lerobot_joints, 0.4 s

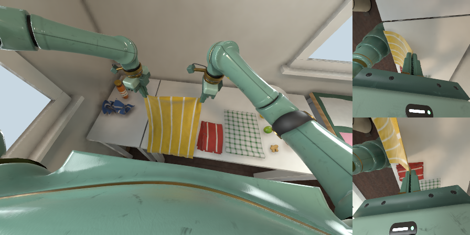R joints 56 16 -54 93 110 -138 22, 448 -62 321, -1 10 -100, 100 0 -1, 2. L joints 106 41 -125 102 119 -69 146, 447 210 314, -1 -10 -99, 95 -30 2, 3. Torso joints 479. Base. Head 8 60. Camera 94 9 745, 50 7 -87, 14 -99 0
{"right_j1.pos": 55.7, "right_j2.pos": 15.8, "right_j3.pos": -54.2, "right_j4.pos": 93.5, "right_j5.pos": 109.5, "right_j6.pos": -137.5, "right_j7.pos": 22.2, "right_grip.pos": 2, "left_j1.pos": 105.8, "left_j2.pos": 41.3, "left_j3.pos": -124.6, "left_j4.pos": 102.0, "left_j5.pos": 118.8, "left_j6.pos": -69.0, "left_j7.pos": 145.5, "left_grip.pos": 2, "t1.pos": 479.1, "forward.pos": 0.0, "left.pos": 0.0, "turn_left.pos": 0.0, "pan.pos": 8.0, "tilt.pos": 59.9}

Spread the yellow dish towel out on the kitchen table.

{"right_j1.pos": 54.6, "right_j2.pos": 11.0, "right_j3.pos": -49.4, "right_j4.pos": 83.2, "right_j5.pos": 101.6, "right_j6.pos": -136.0, "right_j7.pos": 12.2, "right_grip.pos": 0, "left_j1.pos": 102.0, "left_j2.pos": 37.3, "left_j3.pos": -123.2, "left_j4.pos": 91.8, "left_j5.pos": 121.2, "left_j6.pos": -68.8, "left_j7.pos": 142.7, "left_grip.pos": 0, "t1.pos": 479.0, "forward.pos": 0.1, "left.pos": 0.0, "turn_left.pos": 0.0, "pan.pos": 8.0, "tilt.pos": 59.9}
